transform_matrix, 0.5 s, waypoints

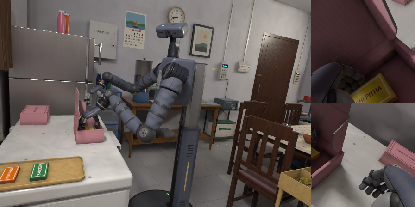R 517 -130 980, -12 22 -97, 88 47 -1, 49, tips 15 15 124, 21 79 126, 3 79 126, -13 79 122, -27 81 109. L 505 120 895, 0 0 -100, -95 -31 0, 47, tips 15 -15 124, 21 -77 125, 4 -77 125, -13 -78 122, -27 -73 109. Base. Camera 313 1218 1281, -15 -97 -19, -99 13 10
right matrix: -0.449 0.885 -0.124 0.517 0.857 0.466 0.219 -0.130 0.251 -0.008 -0.968 0.980; gripper: 0.049; thumb: 0.015 0.015 0.124; index: 0.021 0.079 0.126; middle: 0.003 0.079 0.126; ring: -0.013 0.079 0.122; little: -0.027 0.081 0.109
left matrix: 0.305 -0.952 0.001 0.505 -0.952 -0.305 -0.002 0.120 0.002 0.000 -1.000 0.895; gripper: 0.047; thumb: 0.015 -0.015 0.124; index: 0.021 -0.077 0.125; middle: 0.004 -0.077 0.125; ring: -0.013 -0.078 0.122; little: -0.027 -0.073 0.109
base: 0.000 0.000 0.000

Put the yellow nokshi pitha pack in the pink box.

right matrix: -0.449 0.885 -0.124 0.518 0.857 0.466 0.219 -0.130 0.252 -0.008 -0.968 0.979; middle: 0.004 0.079 0.125; little: -0.027 0.082 0.109
left matrix: 0.305 -0.952 0.004 0.505 -0.952 -0.305 -0.005 0.120 0.006 -0.003 -1.000 0.869; gripper: 0.033; thumb: 0.015 -0.027 0.122; index: 0.021 -0.070 0.124; middle: 0.005 -0.074 0.125; ring: -0.012 -0.075 0.121
